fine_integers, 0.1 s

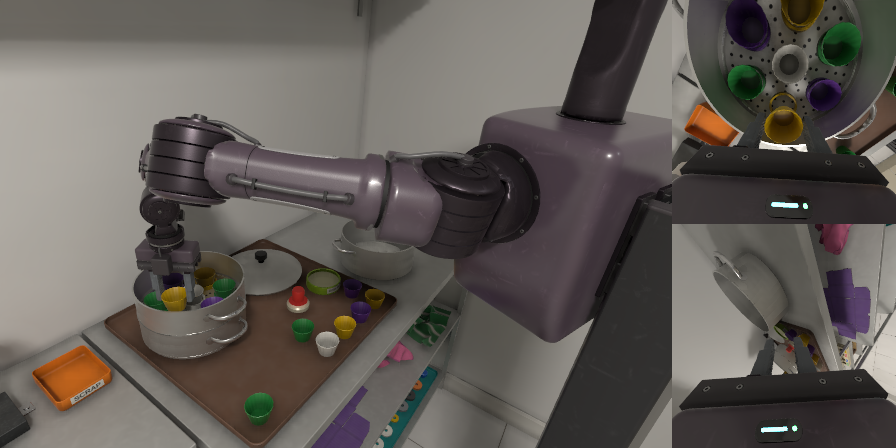R 359 -280 151, 62 58 -53, -71 12 -70, 28. L 531 461 152, -1 -1 -100, -56 -83 1, 52. Base. Camera -195 572 676, 73 -51 -45, -55 -83 6
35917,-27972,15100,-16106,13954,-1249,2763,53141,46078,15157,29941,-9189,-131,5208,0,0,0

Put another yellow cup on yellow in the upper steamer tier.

35900,-27970,15107,-16101,13946,-1243,2763,53266,46213,12316,30011,-9327,-77,4578,-4,0,2
